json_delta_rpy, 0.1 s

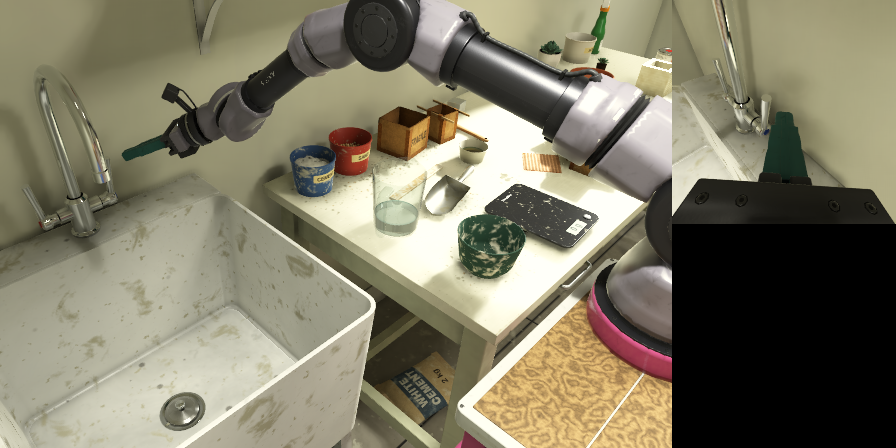R 1118 181 441, 68 62 -40, 68 -74 0, 0. Camera 153 536 966, 59 -55 -59, -68 -73 0

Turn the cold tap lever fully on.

{"arm": {"position": {"x": 0.5, "y": 0.2, "z": 0.0}}}
